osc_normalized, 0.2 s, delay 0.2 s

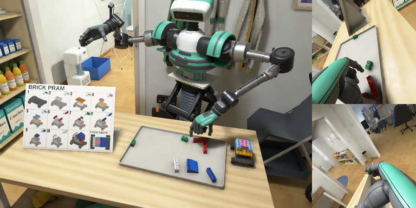R 569 -209 436, 65 68 -34, 71 -70 -3, 96, tips 15 -12 123, 21 106 124, 4 106 125, -13 107 122, -28 104 102. L 385 336 54, 1 0 -100, -77 64 -1, 52, tips 15 -1 124, 15 -92 126, 7 -43 74, -10 -41 66, -22 -39 60. Camera 1230 801 732, -65 -58 -48, -67 74 2

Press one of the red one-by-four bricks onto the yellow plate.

[0.000, 0.000, 0.000, 0.000, 0.000, 0.000, -1.00, 0.000, 0.000, 0.000, 0.000, 0.000, 0.000, 0.000, 0.000, 0.000, 0.000, 0.000, 0.000, 0.000, 0.000, 0.000, 0.007, -0.004, -0.053, 0.000, 0.000, 0.000, 0.08, 0.000, -0.022, 0.003, 0.000, 0.018, 0.003, 0.000, 0.000, 0.000, 0.000, 0.000, -0.007, 0.000, 0.000, 0.000]
